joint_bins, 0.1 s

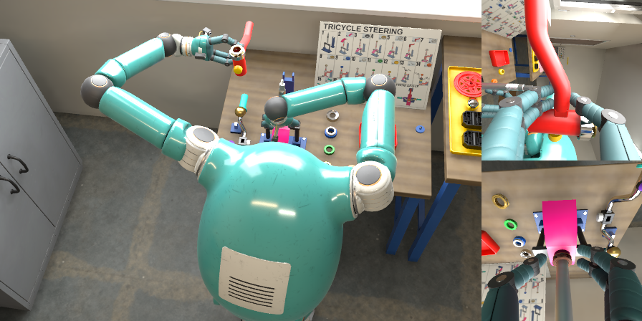R joints 116 24 -83 116 63 -91 21, 399 87 183, 40 5 -91, -13 99 0, 46, tips 0 -32 146, 12 31 146, -12 31 147. L joints 92 110 -76 110 21 61 -109, 458 231 444, 14 -99 0, 0 0 100, 19, tips 0 18 145, 12 -19 146, -12 -18 145. Torso joints 368. Base. Camera -630 -194 1704, 48 21 -85, 29 -95 -7

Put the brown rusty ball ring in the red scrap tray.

128 128 128 128 128 128 128 92 128 128 128 128 128 128 128 128 128 128 128 128 128 128 128 128 8 128 128 128 128 128 128 128 128 128 128 128 128 128
